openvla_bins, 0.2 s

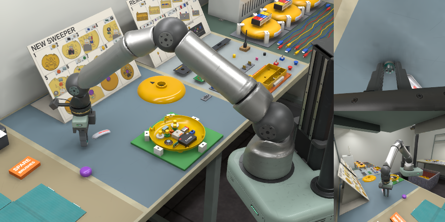R -280 100 1757, 0 82 58, -2 -58 82, 21. Base. Camera 1112, 0 -82 -58

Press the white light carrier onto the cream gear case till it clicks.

132 115 119 128 127 127 1 128 128 128
